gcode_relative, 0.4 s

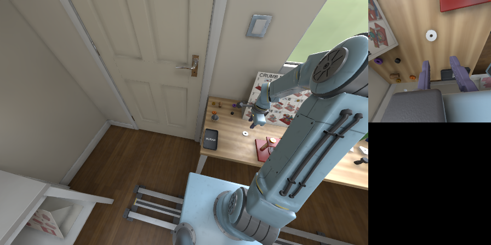R 495 -62 127, 1 0 -100, -100 -7 -1, 37. Base. Camera 12 201 660, 58 14 -80, 23 -97 0

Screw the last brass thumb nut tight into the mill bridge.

G91 G1 X39.8 Y43.1 Z-12.0 A-0.1 B0.2 C25.3 S37.2
